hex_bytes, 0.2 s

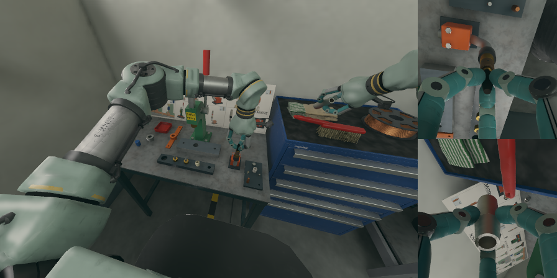R 452 260 492, -7 71 70, -84 33 -42, 20, tips 0 -17 145, 15 9 145, -16 10 145. L 120 403 399, 0 100 0, 41 -1 -91, 7, tips 0 11 146, 10 -5 147, -10 -6 146. Base. Head 14 42. Camera 591, 0 67 74, 100 0 0

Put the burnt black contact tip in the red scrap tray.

800800800800800800F7480080080080080080080080080080080080080280727DFFF8007EE7F37F48067FA800800800800800800800800
